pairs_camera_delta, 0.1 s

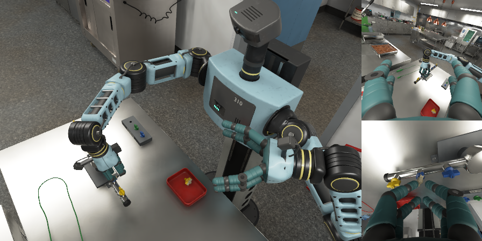R -210 169 901, 21 61 77, -42 -65 63, 12, tips 19 -14 130, 19 14 131, -19 9 130, -19 -9 130. L 91 73 570, -96 -8 27, 22 -83 52, 112, tips 19 66 131, 19 -66 131, -19 -66 131, -19 66 131. Base. Camera 1738, 6 -71 -70

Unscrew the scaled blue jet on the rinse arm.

R: position x=+11 y=-6 z=+1 rotation rx=-5.0 ry=+15.1 rz=+15.7 grip=+51 thumb thumb_x=+0 thumb_y=-28 thumb_z=+0 index index_x=+0 index_y=+24 index_z=+0 middle middle_x=+0 middle_y=+28 middle_z=+1 ring ring_x=+0 ring_y=-28 ring_z=+1 | L: position x=-1 y=+0 z=+0 rotation rx=-0.1 ry=+0.0 rz=-0.1
